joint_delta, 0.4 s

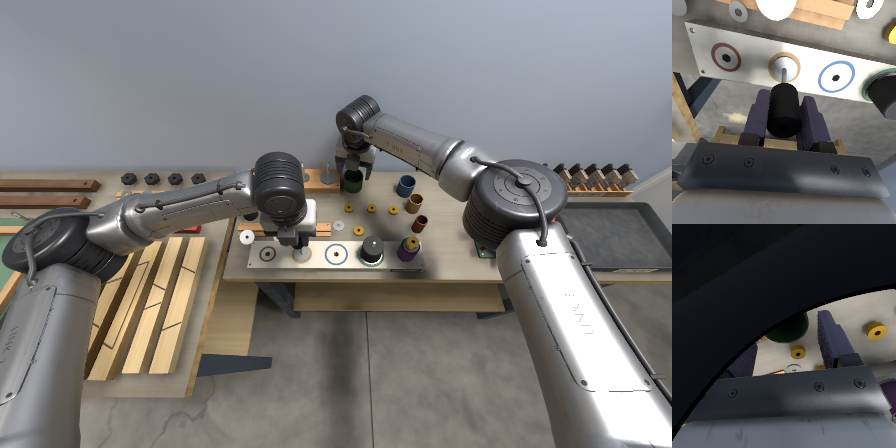R joints 89 6 -102 49 -87 77 -121, 688 -52 934, 9 -2 -100, -26 -96 0, 67. L joints 77 30 -77 113 82 -100 80, 456 85 986, 0 0 -100, 0 -100 0, 31. Torso joints 398. Base. Head 0 61. Camera 226 0 1450, 49 0 -87, 0 -100 0

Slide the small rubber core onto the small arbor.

L497500498499496502499496 B500500500
